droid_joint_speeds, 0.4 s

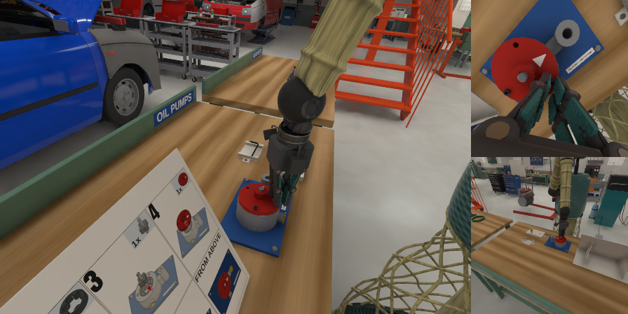R joints 145 -12 17 125 0 -18 91, 564 -36 89, 0 0 -100, -94 -34 0, 9. Torso joints 674. Base. Camera 633 423 477, 8 -83 -55, -99 -14 8

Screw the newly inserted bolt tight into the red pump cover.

[-0.03, 0.12, 0.06, 0.03, -0.43, 0.00, -0.57, 0.79, 0.000, 0.000, 0.000, 0.000]
